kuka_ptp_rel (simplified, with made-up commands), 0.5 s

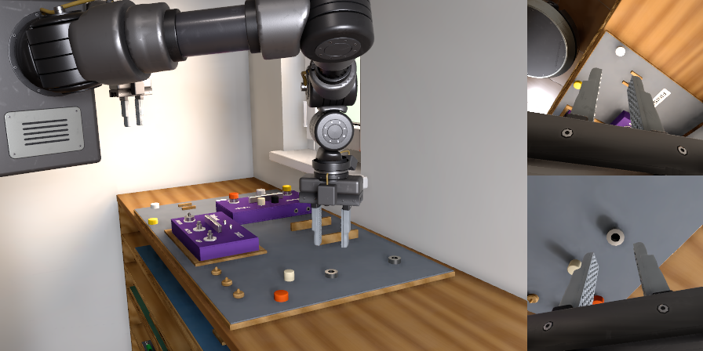R joints 100 49 -123 106 -64 1 -68, 482 -372 86, -1 1 -100, 54 -84 -1, 40. L joints 129 51 -126 118 -76 19 70, 450 374 263, 0 0 -100, 99 14 0, 30. Torso joints 757. Base. Camera -218 -1070 420, 60 77 -21, 78 -62 -4

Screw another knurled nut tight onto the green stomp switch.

R: PTP_REL {A1 -5.92, A2 -1.31, A3 -0.62, A4 -3.34, A5 4.03, A6 -3.68, A7 -2.31}
L: PTP_REL {A1 0.03, A2 0.02, A3 0.02, A4 0.09, A5 -0.01, A6 -0.01, A7 0.07}
